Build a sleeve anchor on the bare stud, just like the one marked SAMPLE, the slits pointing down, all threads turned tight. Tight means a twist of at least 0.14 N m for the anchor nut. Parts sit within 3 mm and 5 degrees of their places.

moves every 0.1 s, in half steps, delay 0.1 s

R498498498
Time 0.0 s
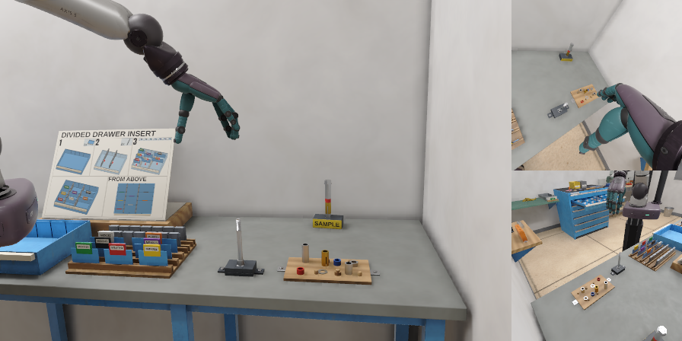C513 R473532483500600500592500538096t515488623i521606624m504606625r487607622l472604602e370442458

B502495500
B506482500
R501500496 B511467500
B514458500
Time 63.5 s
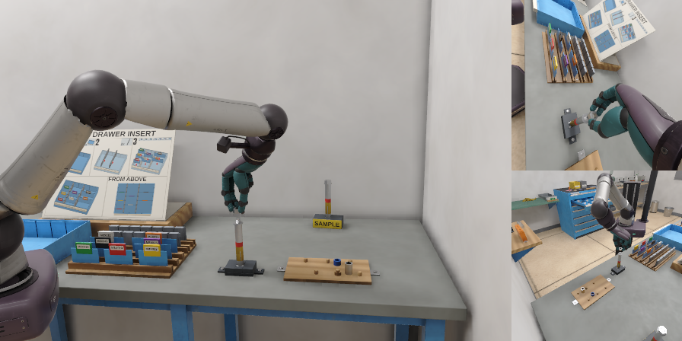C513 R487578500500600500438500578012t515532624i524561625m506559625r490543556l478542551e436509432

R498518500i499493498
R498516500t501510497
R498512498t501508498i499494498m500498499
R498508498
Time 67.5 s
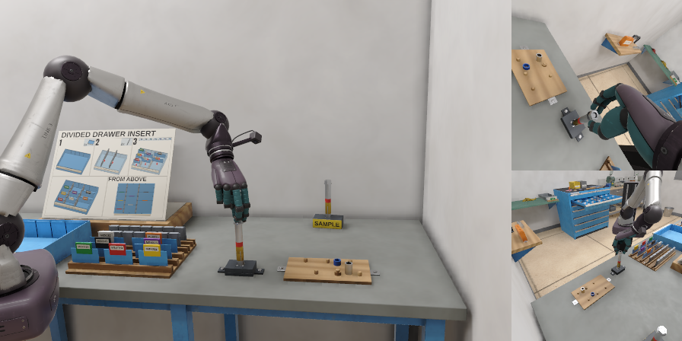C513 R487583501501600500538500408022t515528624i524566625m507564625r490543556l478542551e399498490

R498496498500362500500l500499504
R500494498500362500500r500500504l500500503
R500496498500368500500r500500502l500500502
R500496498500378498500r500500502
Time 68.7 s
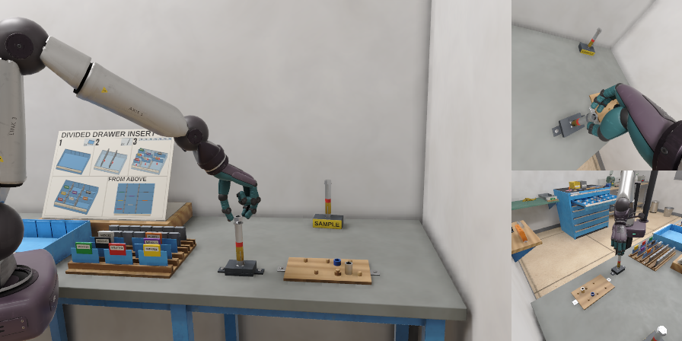C513 R487583501500600499582501557027t515525624i524568625m507568625r490540566l479539559e399485448

R498498498502382500500
R498498498502366500500
R499498496504358501500
R497500493504354501500
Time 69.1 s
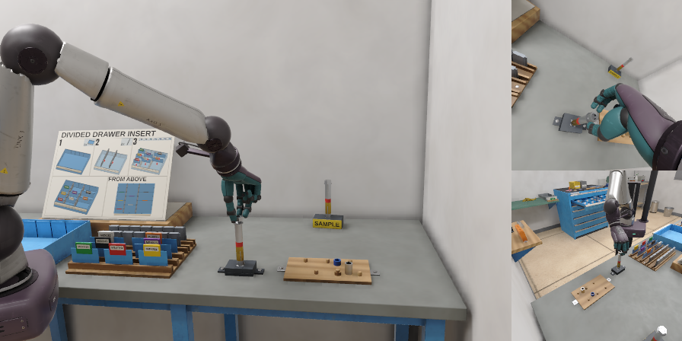C513 R487583501500600498536502593027t515525624i524568625m507568625r490540566l478539560e412491435

R497504493502356502500t500503500i500496500m500497500
R497504493500376502500t500505500i500495500m500495500
R497506495500404502500i500495500
R496504497500454502500t500504500i500495500m500495500
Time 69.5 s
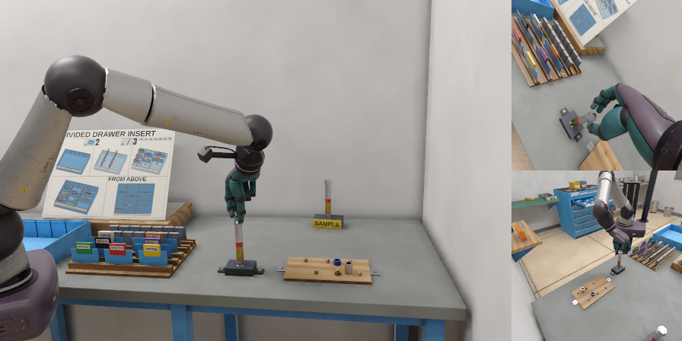C513 R487583500501600500459500591023t515528624i524565625m507565625r490540566l478539560e431505430

R496502497500502502500t500504500i500496500m500496500
R498500498498558500500
R498498498498600500500t501510497i499495498m499496498r500500499l500500499
R498498500500628500500t503524491i498488496m499490495r500500497l501501498
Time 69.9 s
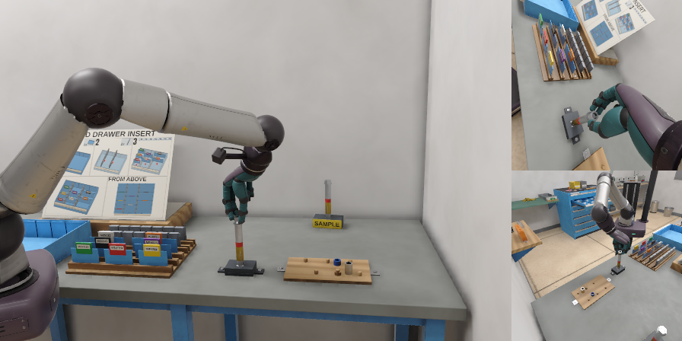C513 R487583500500600500449500586015t515531625i524561626m507561625r490540566l478539560e434507431

R498496502502642500500t505531486i497484494m499487493l501500497
R500494502502646498500t505527488r500500497l501501497
R500494500500646498500t505526489i496483494r500500497
R500492500500630498500t505524490m500489495r500500497l501500498
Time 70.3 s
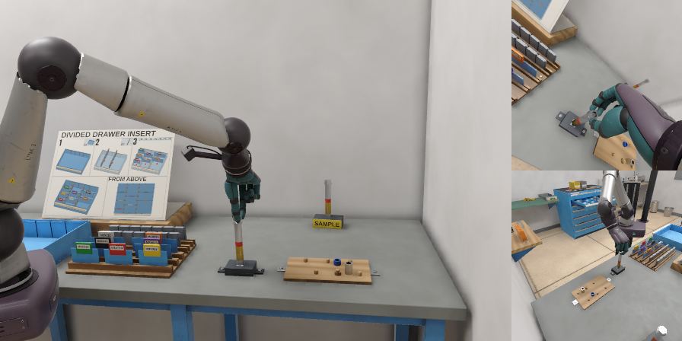C513 R487583500499600499520501598010t514535623i525561626m506559624r490540563l479539557e417494432

R500492500500610498500t505521492i497486495m500490496r500500497l500500498
R502492500503592496500t504518493i498488495m500492497r500500497l500500498
R502492500501584496500t504515495i498489496m499494498l500500498
R500492500500580498500t503512496i498491497m499495498r500501497l500501498
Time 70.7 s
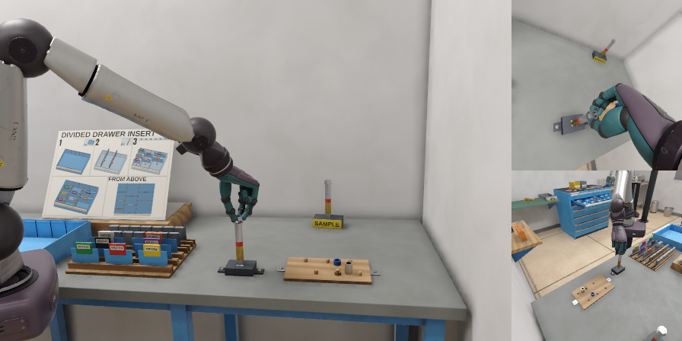C513 R487583501499600499576501565010t515534624i524561626m507559624r490540560l479540554e401486445

R500492502500580498500t503511497m499496499l500501498
R500492502500578498500t503510497i498492497
R502492500500584498500i498491497m500497499r499501499l500501499
R502494500500596498500
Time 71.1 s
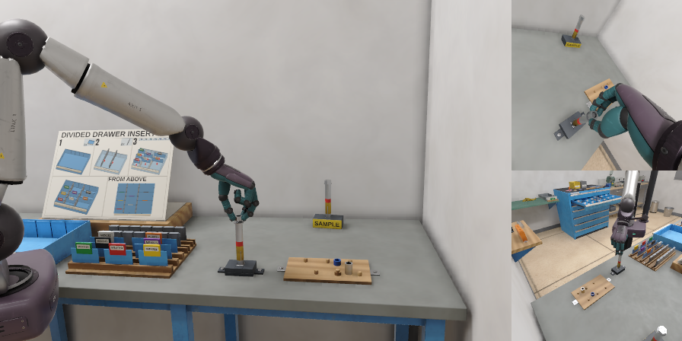C513 R487583501499600500597501526012t515533624i524561626m506559625r490541557l478541552e394485458

R500496498498608498500t503512496m500496498r499502499
R498498498498622498500t503513496i498490497e502534598
R498498498498634498500t503514496
R498498498498642498500t503515495i498489496m500495498
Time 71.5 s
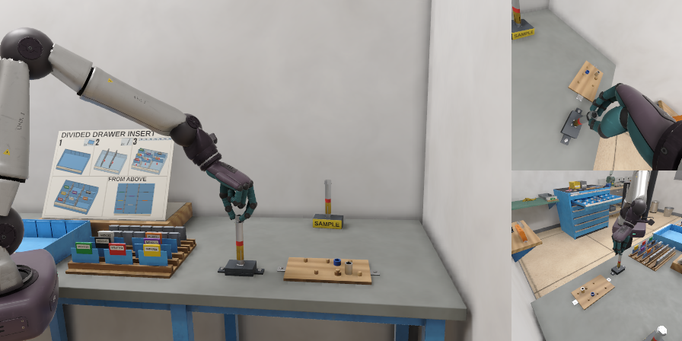C513 R487583501499600501595501470011t515533624i524561626m506558625r490542556l478542551e391487472

R496500499498642500500t503512496i499491497m500496498
R494502499498620500500t501505499i500497499m500499500
R496502497498592502500t500499500i500501500m500501500
R496502497500556502500t500497500i499503500m500503500
